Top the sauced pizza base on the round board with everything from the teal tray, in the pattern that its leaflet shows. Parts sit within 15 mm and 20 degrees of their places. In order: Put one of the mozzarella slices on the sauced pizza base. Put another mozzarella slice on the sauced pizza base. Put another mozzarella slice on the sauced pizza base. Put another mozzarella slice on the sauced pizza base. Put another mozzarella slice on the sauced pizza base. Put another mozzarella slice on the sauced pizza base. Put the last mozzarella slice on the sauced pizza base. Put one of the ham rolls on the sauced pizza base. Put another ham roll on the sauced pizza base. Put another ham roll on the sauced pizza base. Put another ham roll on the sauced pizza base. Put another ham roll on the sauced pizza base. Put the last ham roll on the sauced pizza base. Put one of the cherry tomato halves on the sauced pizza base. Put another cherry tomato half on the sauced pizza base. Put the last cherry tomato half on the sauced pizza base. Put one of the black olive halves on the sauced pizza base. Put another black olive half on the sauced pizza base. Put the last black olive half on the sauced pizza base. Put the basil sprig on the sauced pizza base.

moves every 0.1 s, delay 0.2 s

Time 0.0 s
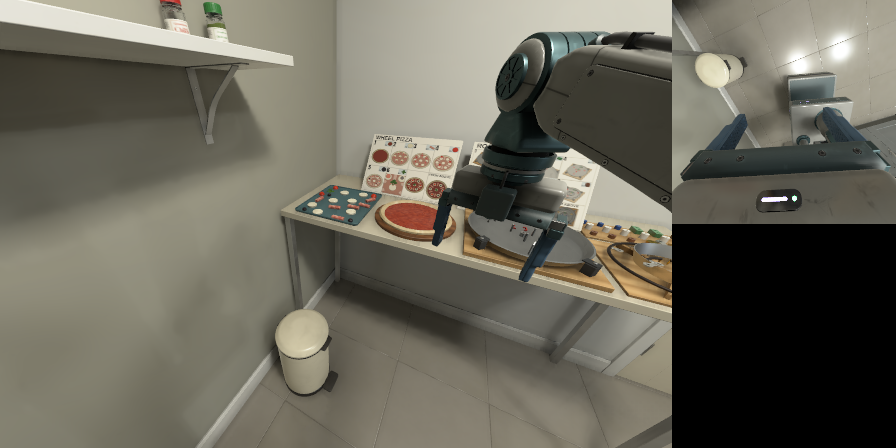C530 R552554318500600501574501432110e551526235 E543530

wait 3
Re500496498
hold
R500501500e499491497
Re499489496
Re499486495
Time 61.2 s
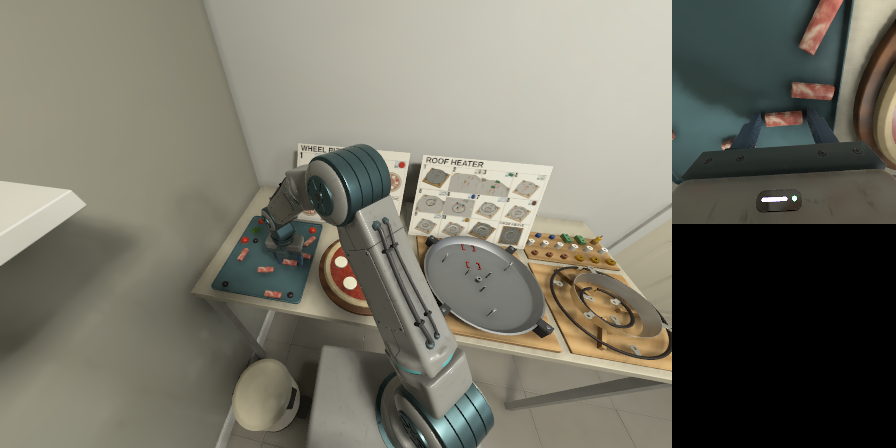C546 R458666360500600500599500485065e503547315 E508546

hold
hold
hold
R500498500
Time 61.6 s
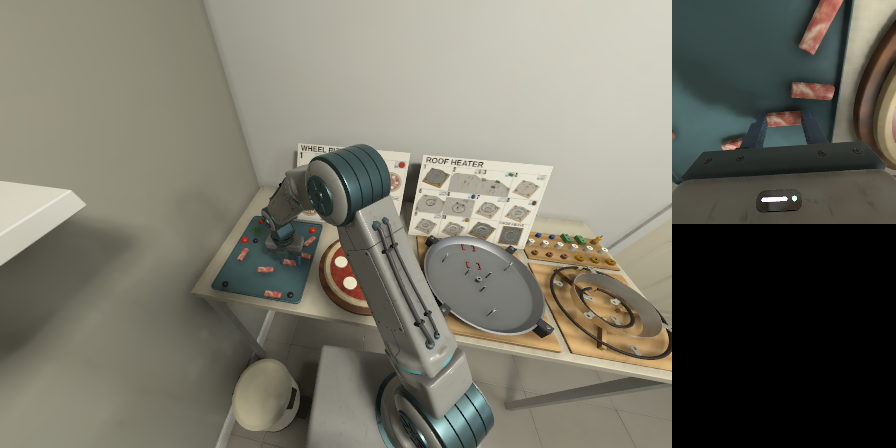C546 R458666360500600500599500485048e503547315 E508546

R500486500
R501474500
R507472501
R512479502
R510489501
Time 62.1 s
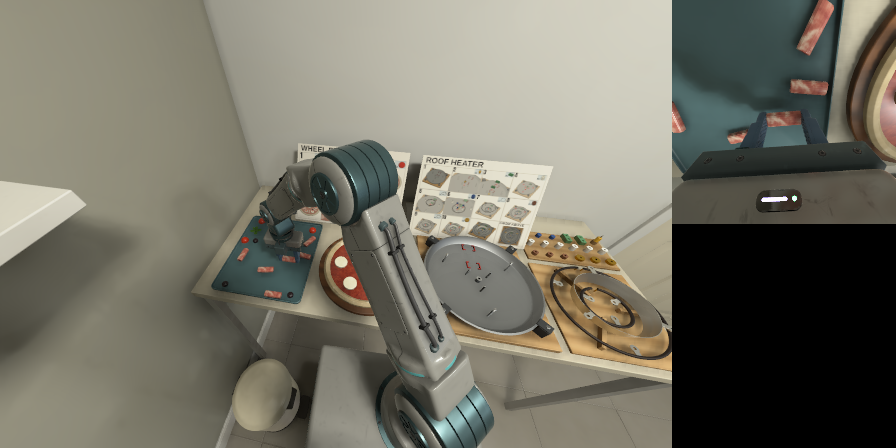C546 R458659360500600500599500485047e505545313 E508546

R504496500
hold
hold
R515497502500506500500
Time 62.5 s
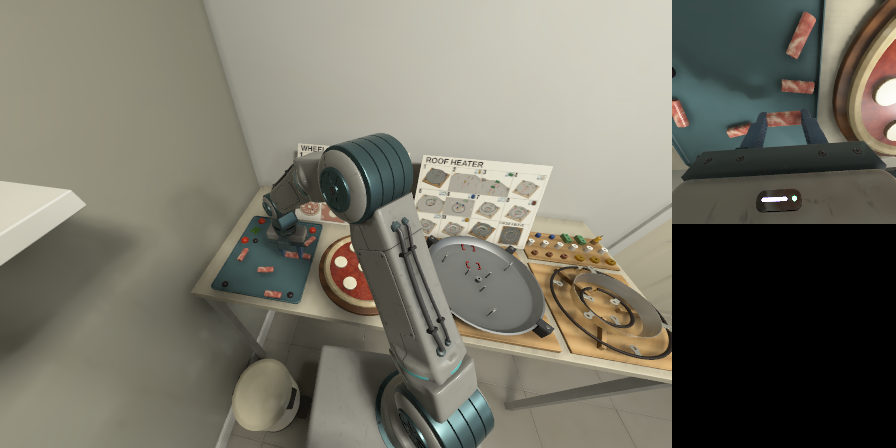C546 R461655360500600500599500485047e508542310 E508546

R530494504500512500500
R544490506500515500500
R551490507499515500500
R556492508500515500500
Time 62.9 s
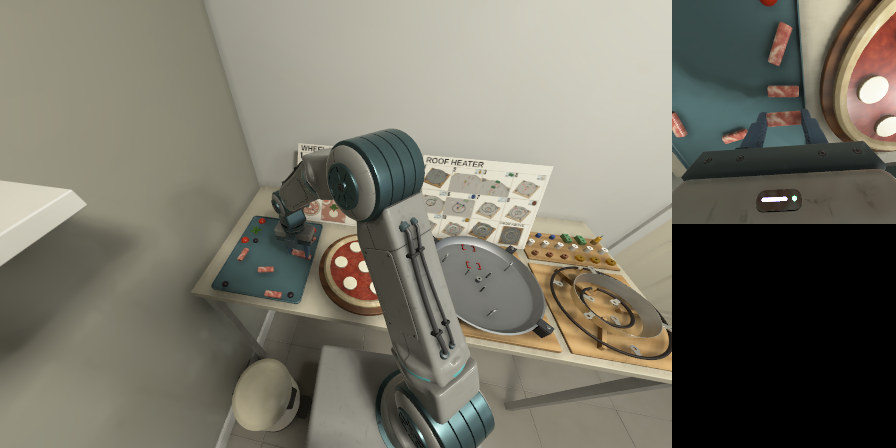C546 R467654361500600500597500477047e511540309 E508546

R557495508500515500500
R557501507500515500500
R553508507500515500500
R541518506500515499500
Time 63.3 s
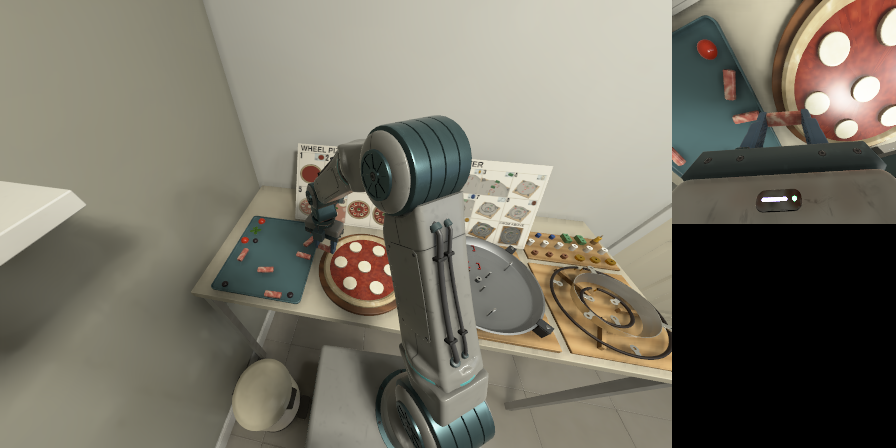C546 R492650365500600500589500454047e521535306 E508546

R526524504500514499500
R511523501500509500500
R504516500500504500510
R501507500
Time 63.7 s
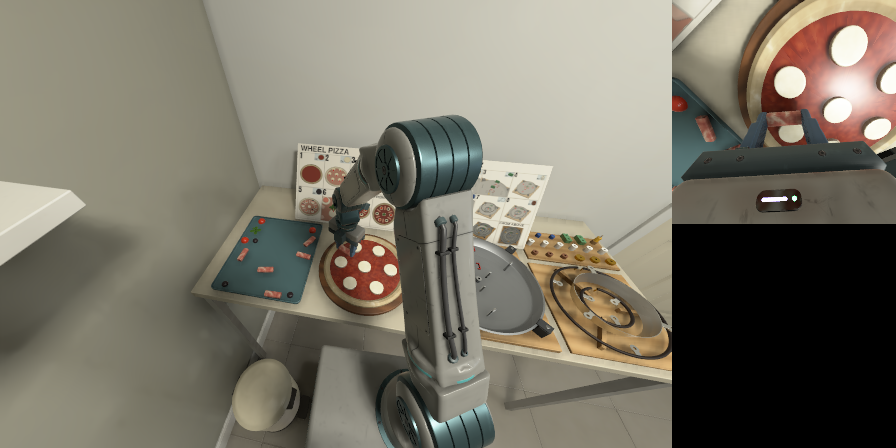C546 R506657367500600500579500439047e525536309 E508546

hold
hold
hold
hold
R497489499500498500500
